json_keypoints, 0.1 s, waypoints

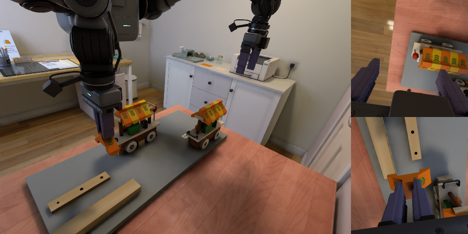R 478 -283 210, 1 0 -100, -100 1 -1, 15. L 604 238 331, 0 0 -100, 0 -100 0, 94. Base. Camera 839 -454 486, -54 67 -51, 74 66 9
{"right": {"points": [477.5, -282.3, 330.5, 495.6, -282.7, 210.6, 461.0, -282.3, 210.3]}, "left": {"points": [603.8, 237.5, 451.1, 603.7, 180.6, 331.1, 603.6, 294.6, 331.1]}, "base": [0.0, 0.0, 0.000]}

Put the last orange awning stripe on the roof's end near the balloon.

{"right": {"points": [461.8, -243.6, 359.2, 472.0, -243.5, 239.2, 452.0, -243.4, 239.2]}, "left": {"points": [603.8, 237.5, 451.0, 603.7, 180.6, 331.0, 603.7, 294.6, 331.0]}, "base": [0.0, 0.1, 0.000]}
